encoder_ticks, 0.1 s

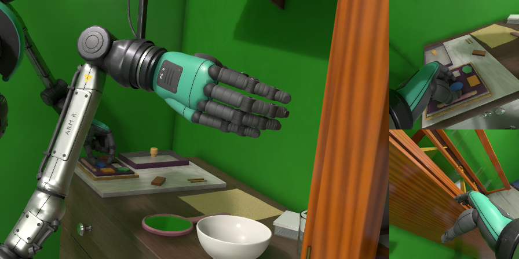R joints 28 25 6 144 -14 -94 108, 486 -361 1190, 98 5 -18, 4 -100 -3, 96, tips 15 -12 123, 21 106 124, 4 106 125, -13 107 122, -28 104 102. L joints 20 115 -72 99 41 25 89, 326 561 821, 15 -39 -91, -94 -35 -1, 17, tips 16 -26 124, 15 -71 125, 6 -44 68, -10 -41 61, -21 -40 55. Torso joints 239. Base. Camera 260 -1123 1312, 18 96 -22, 98 -16 10
2363,2334,2121,3684,1886,976,3282,96,15,-12,123,21,106,124,4,106,125,-13,107,122,-28,104,102,2270,3361,1224,3172,2514,2334,3059,17,16,-26,124,15,-71,125,6,-44,68,-10,-41,61,-21,-40,55,239,0,0,2048

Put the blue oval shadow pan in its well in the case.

2364,2334,2120,3684,1886,975,3282,96,15,-12,123,21,106,124,4,106,125,-13,107,122,-28,104,102,2272,3358,1222,3171,2515,2333,3056,23,15,-21,124,14,-71,125,6,-43,73,-10,-40,64,-21,-40,57,239,0,0,2048
